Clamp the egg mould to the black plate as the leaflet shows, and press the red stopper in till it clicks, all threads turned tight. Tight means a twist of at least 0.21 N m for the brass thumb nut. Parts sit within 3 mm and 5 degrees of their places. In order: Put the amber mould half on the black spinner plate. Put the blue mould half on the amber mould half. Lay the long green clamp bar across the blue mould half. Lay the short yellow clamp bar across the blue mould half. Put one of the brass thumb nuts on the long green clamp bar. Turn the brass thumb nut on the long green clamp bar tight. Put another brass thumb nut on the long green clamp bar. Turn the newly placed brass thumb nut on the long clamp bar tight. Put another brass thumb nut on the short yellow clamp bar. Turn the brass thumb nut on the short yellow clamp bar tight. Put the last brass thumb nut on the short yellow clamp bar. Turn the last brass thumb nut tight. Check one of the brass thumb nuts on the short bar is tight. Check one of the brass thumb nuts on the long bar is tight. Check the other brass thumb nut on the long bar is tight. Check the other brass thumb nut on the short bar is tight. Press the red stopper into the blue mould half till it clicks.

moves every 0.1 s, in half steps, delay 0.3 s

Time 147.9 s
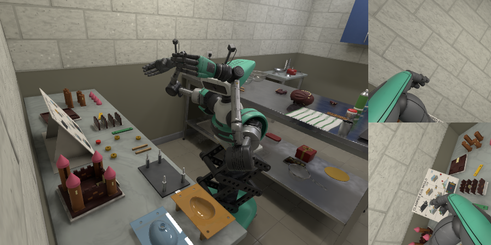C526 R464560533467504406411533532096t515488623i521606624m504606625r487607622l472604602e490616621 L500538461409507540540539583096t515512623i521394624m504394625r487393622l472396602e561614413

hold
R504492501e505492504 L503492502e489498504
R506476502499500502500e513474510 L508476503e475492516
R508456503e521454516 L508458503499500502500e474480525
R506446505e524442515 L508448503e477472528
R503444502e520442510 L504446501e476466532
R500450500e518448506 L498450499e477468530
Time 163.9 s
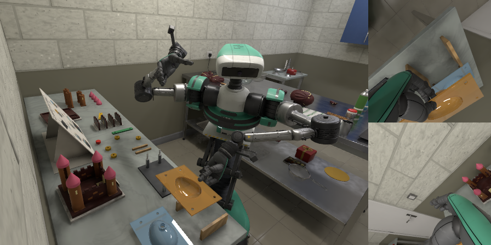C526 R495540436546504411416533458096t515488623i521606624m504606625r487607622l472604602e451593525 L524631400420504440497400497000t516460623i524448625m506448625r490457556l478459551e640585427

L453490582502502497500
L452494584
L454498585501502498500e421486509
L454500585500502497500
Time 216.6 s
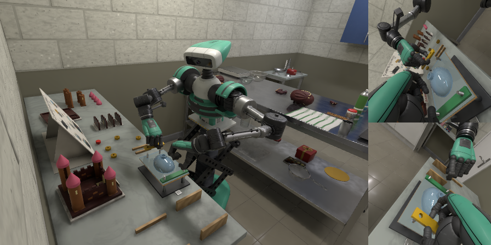C526 R476638457500600501557501418009t518530607i518562609m506545562r490543556l478541551e460611555 L501632422461591489561517422016t517474607i517431608m506456574r490460566l479461560e602597450

hold
R497502500497498498500
R493508500492494497500e493504510
R493510500491494496500e489502512
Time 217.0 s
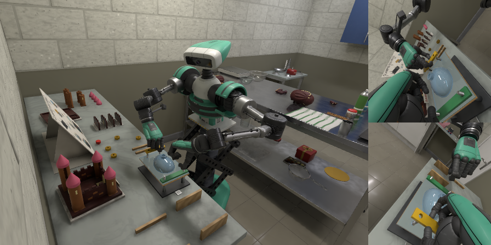C526 R476640456500600500559500419009t517530607i518562609m506545562r490543556l478541551e461611554 L501632422461591489561517422016t517474607i517431608m506456574r490460566l479461560e602597450

R493506500492496497500e490502510
R497504500497498498500
hold
hold
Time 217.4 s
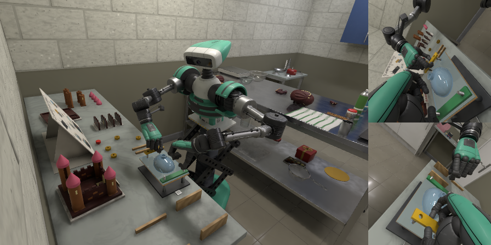C526 R475641456502600496561495421009t517530607i518562609m506545562r490543556l478541551e459611556 L501632422461591489561517422016t517474607i517431608m506456574r490460566l479461560e602596450

hold
hold
hold
R499498502500502500500
R499498502501504498500e492490504
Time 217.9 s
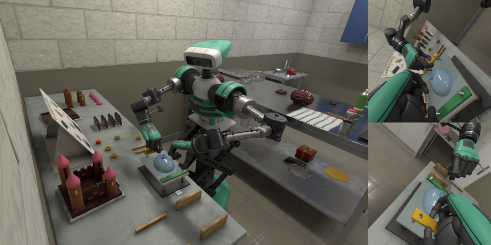C526 R475641456503600494562493421009t517530607i518562609m506545562r490543556l478541551e459612556 L501632422461591489561517422016t517474607i517431608m506456574r490460566l479461560e602596450

R499498502501506498500e492486504
R499498502501506498500e493490502
Re496494502
hold
hold
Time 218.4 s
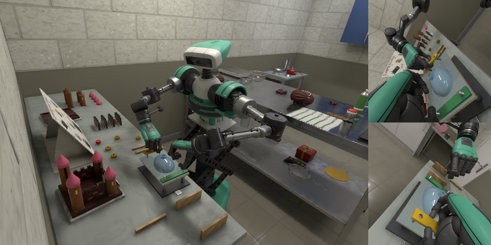C526 R475641456504600495559494420009t517530607i518562609m506545562r490543556l478541551e458610557 L501632422461591489561517422016t517474607i517431608m506456574r490460566l479461560e602596450

hold
R502504501502500501500
R502508501503500500500e498494499
R500510500e497492500
R498510499e496494502
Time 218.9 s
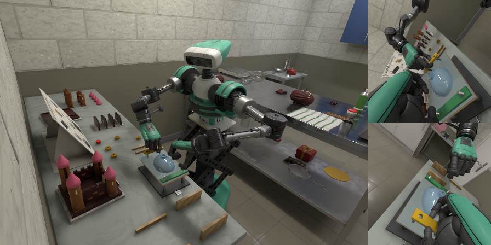C526 R475641456504600495558494419009t517530607i518562609m506545562r490543556l478541551e457610558 L501632422461591489561517422016t517474607i517431608m506456574r490460566l479461560e602596450

Re499498502
hold
R502498501
hold
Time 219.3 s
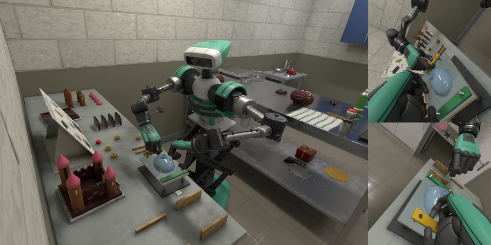C526 R475644456504600497558495419009t517530607i518562609m506545562r490543556l478541551e457608557 L501632422461591489561517422016t517474607i517431608m506456574r490460566l479461560e602597450

hold
R500502500497500498500
R500504500494500495500
R500506503494500495500
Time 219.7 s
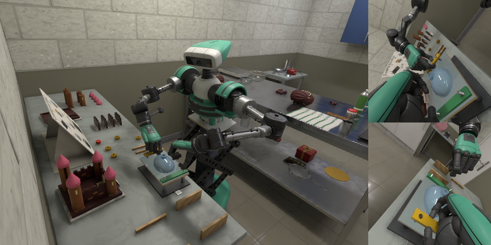C526 R475644456504600496558494419009t517530607i518562609m506545562r490543556l478541551e457609557 L501632422461591489561517422016t517474607i517431608m506456574r490460566l479461560e602597450

R500506503494500495500t500505497
R502506501494500495500
R500508500494500495500
R500508500494500495500
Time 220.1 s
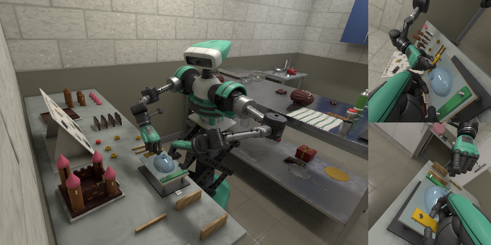C526 R475645456507599492558490419009t517530607i518562609m506545562r490543556l478541551e456611559 L501632422461591489561517422016t517474607i517431608m506456574r490460566l479461560e602597450

R500508500494500495500
hold
hold
hold
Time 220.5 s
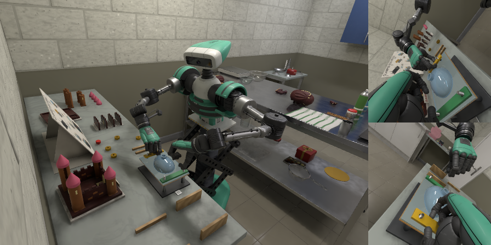C526 R475646456511599487557483420009t517530607i518562609m506545562r490543556l478541551e455614561 L501632422461591489561517422016t517474607i517431608m506456574r490460566l479461560e602597450

Rt500503498i501494497
R500500503t500501500i500500501
R500494503t500499500i500501500
R499482502t500498500i500502500
R499466502t500497500i500502499
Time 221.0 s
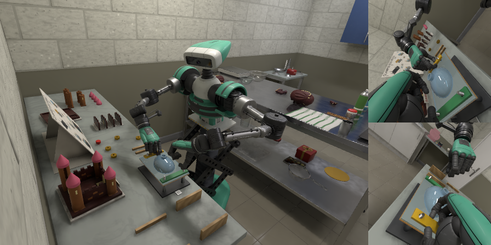C526 R475646456512598486557482420009t517530607i518562609m506545562r490543556l478541551e455615562 L501632422461591489561517422016t517474607i517431608m506456574r490460566l479461560e602597450

R500454503t499495500i499505499m500499502r500499502l500499501
R502444501t500497500m500499507r500498504l500499503
R501442498m500499508r500499503
R500464500m500499507r500499506l501499505
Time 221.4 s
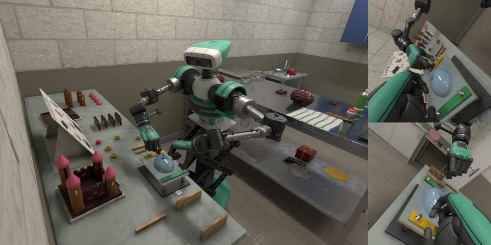C526 R475643456512598486557482420012t517528607i518564609m506545562r490543556l478541551e454614562 L501632422461591489561517422016t517474607i517431608m506456574r490460566l479461560e602597450

R500486500m500500505
Rr500500504l500500503
Rm500500502r500500502l500500502
R499496502r500500502l500500502 L500496500
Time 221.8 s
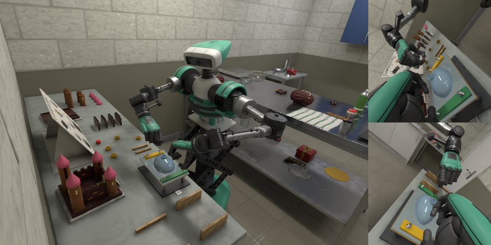C526 R475632456511598486557482420016t517525607i517569608m506544570r490541560l478540555e454609561 L501632422461591489561517422016t517474607i517431608m506456574r490460566l479461560e602596450

R499476502m500500501e496482502 L500478500
R498456506r500499501 L499460502
R492446517 L500448503
R488446526 L502448501e495488496
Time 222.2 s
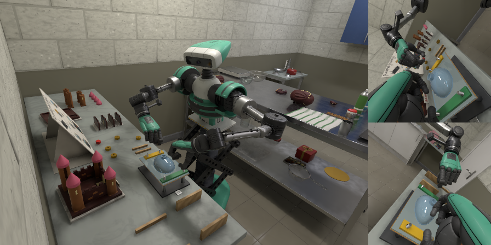C526 R475632456512598486557482420016t517525607i517569608m506543574r490541565l478540558e454609561 L501632422461591489561517422016t517474607i517431608m506456574r490460566l479461560e602597450

R484456528 L500452500e492488497
R486466525 L500462500e495488496
R494484515 L500480500e496496499
L500492500
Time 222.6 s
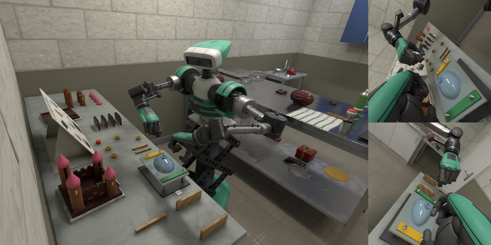C526 R474621459511598486557482420016t517525607i517569608m506544574r490540566l478540559e452603563 L501622422461591489561516422016t517474607i517431608m506456574r490460566l479461560e601595449

R500500500
hold
hold
Rt501498503i500504505m500500504
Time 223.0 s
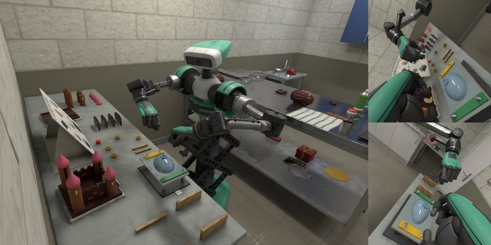C526 R472617463512598486557482420016t517525607i517569608m506544574r490540566l478540559e450602565 L501617422461591489561516422016t517474607i517431608m506456574r490460566l479461560e600594449

Rt501489513i501515514m499504522
Rt502475517i502528516m499527543
Rt500468512i506527510m500552544
Rt499476504i506520502m501555527
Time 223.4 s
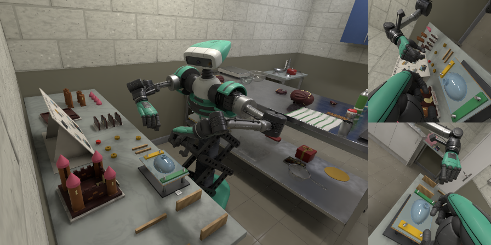C526 R472617463512598486557482420019t517524609i517571612m506543577r490540566l478540559e450602565 L501617422461591489561516422016t517474607i517431608m506456574r490460566l479461560e600594449

Rt497488499m501537507
Rt497495499i502504499m501517500
hold
hold
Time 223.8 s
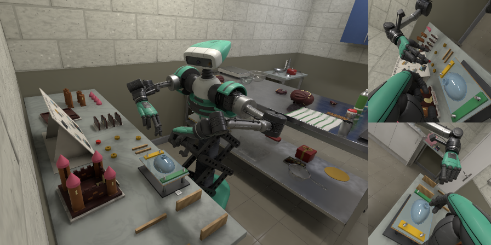C526 R472617463512598486557482420094t517491624i523604625m506596626r490540566l478540559e450602565 L501617422461591489561516422016t517474607i517431608m506456574r490460566l479461560e600594449

hold
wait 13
R496476509494506501500t500510502i500492501m500496500
R489458524489512502500t500516502i500486501m500490500
R474472551483524502500t500516501i500486501m500488500
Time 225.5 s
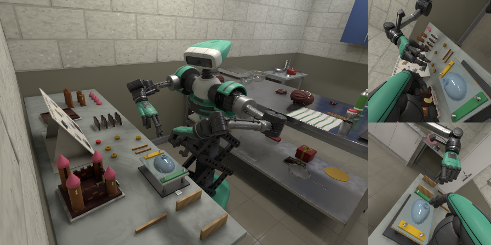C526 R472617463512598486557482420096t515488623i524606624m506606625r490540566l478540559e450602565 L501617422461591489561516422016t517474607i517431608m506456574r490460566l479461560e600594449

R463502572482532504500t500511500i500488500m500488500
R461526583485536504500t500510500i500488500m500488500
R462540581490534503500i500489500m500488500e469524614
R464548578498532503500t500506500i500495500m500489500
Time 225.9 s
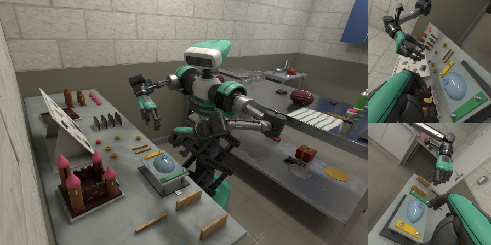C526 R469612468508597478550477416078t515502625i524593625m506597625r490540566l478540559e444603574 L501617422461591489561517422016t517474607i517431608m506456574r490460566l479461560e600594449

R465548574505532504500i500497500m500495500
R463552572509532502500t500503500m500496500
R462554571513532500500i500497500
R461556568518532496500t500501500i500499500
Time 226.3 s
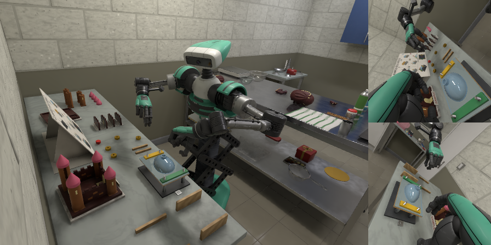C526 R460619485498595469527471408055t515512625i524580625m506582625r490540566l478540559e437609598 L501617422461591489561516422016t517474607i517431608m506456574r490460566l479461560e600594449

R462556564522530494500t500504500i500498500m500498500
R465558561524528491500t500501500i500501500m500500499
R468558553524526488500m500501500
R476554539520520490500m500501500
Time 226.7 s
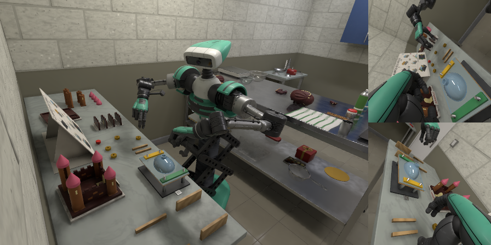C526 R452631501492597479504479402049t515514625i524578625m506579625r490540566l478540559e438611614 L501617422461591489561516422016t517474607i517431608m506456574r490460566l479461560e600594449

R484546525516514492500t500499500e501502508
R492528511e500498503
R499510502
hold
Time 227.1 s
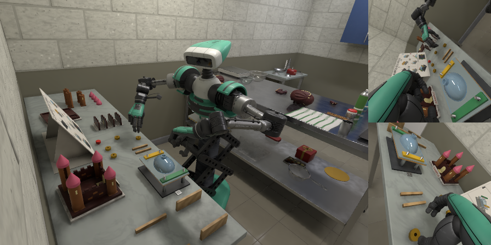C526 R445644513497600496484496401048t515516625i524579625m506579625r490540566l478540559e439612621 L501617422461591489561516422016t517474607i517431608m506456574r490460566l479461560e600594449

hold
R500520500
R500542500
R501550498501500498500
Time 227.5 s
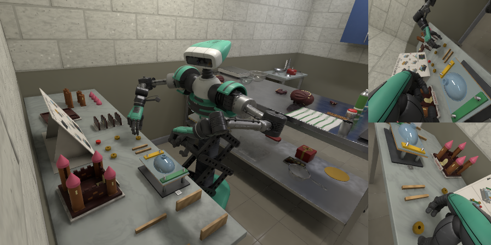C526 R445648515499600500481500402049t515515625i524579625m506579625r490540566l478540559e439612622 L501617422461591489561516422016t517474607i517431608m506456574r490460566l479461560e600593449

R500540500
R500522500
hold
R500500500
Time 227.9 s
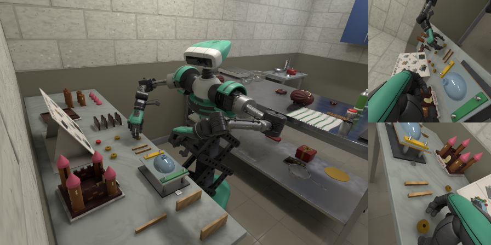C526 R445655515500600500481500402049t515515625i524579625m506579625r490540566l478540559e440615622 L501617422461591489561516422016t517474607i517431608m506456574r490460566l479461560e600593449

hold
Rt500503500i500497500m500497500
Rt500509500i500492500m500492500
Rt500512500i500488500m500488500
Rt500512500i500488500m500488500
Rt500511500i500489500m500489500
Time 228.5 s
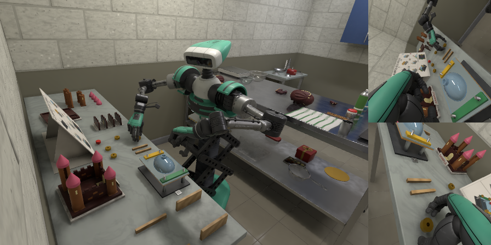C526 R444658515500600501481500402048t515515625i524578625m506578625r490540566l478540559e440616622 L501617422461591489561516422016t517474607i517431608m506456574r490460566l479461560e600593449

Rt500504498i500498499m500499499
Rt501510497i499498499m500497498r500501498l501500498
Rt501516495i499496498m500495497r500500497
Rt501509498i499497499m500495498r500500497l501500497
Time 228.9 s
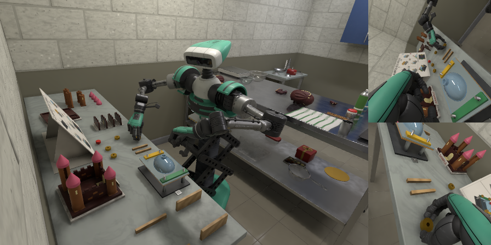C526 R444658514500600500481500402024t515527625i524565626m506566626r490540566l478540559e440616622 L501617422461591489561516422016t517474607i517431608m506456574r490460566l479461560e600593449

Rt501509498i499494499m500493498r500500497
Rr500500497l500500498
Rr500500497l500500498
hold
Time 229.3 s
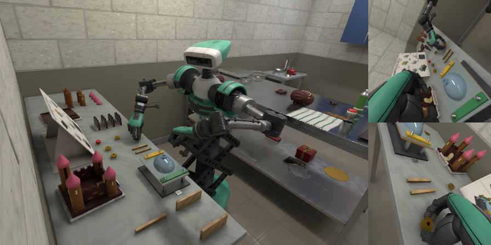C526 R444658515500600501481500402023t515529624i524566625m507567625r490540563l479540557e440616622 L501617422461591489561516422016t517474607i517431608m506456574r490460566l479461560e600593449

R500496500t500511497i500496498r500501497l500501498
R500482500
R503464500499498502500r500501498l500501498
R510448497498488503500
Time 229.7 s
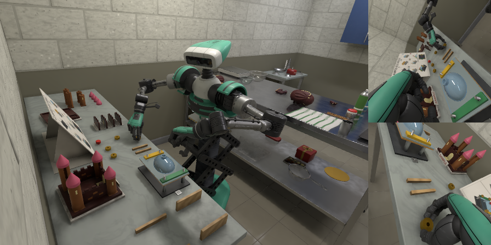C526 R444658515500600500481500402023t516528624i523565626m507566625r490540560l479540554e440616622 L501617422461591489561516422016t517474607i517431608m506456574r490460566l479461560e600593449

R516438495498474506500r499501498l500501498
R527442490496462509500i499495499
R534452488494452511500t501513497m499493497r500501499
R537462488494448508500t501514496i499494499m499492497r500502499
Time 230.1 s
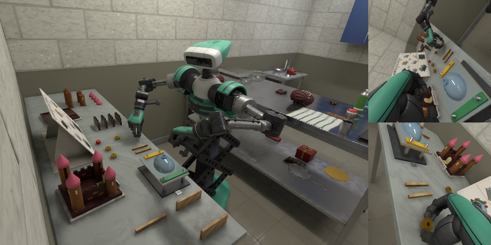C526 R445651514499600500485499401023t515528624i524565625m507567625r490541557l478541552e440614622 L501617422461591489561516422016t517474607i517431608m506456574r490460566l479461560e600593449

R537468488495448506500t501515496e494490478
R538470486495446504500i499493498e495492474
R538472486495446504500e497496468
R539474484496446502500
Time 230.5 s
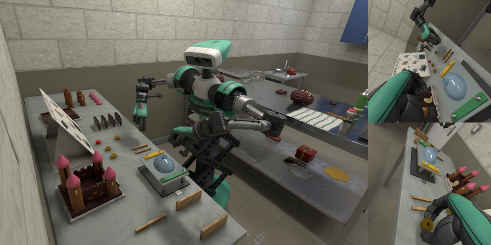C526 R452640511492600495518496402022t515528624i524565625m506566625r490542556l478542551e438611618 L501617422461591489561516422016t517474607i517431608m506456574r490460566l479461560e600593449

R541478486500446500500
R539478484500446500500
R536478485501446498500
R536478485504446498500
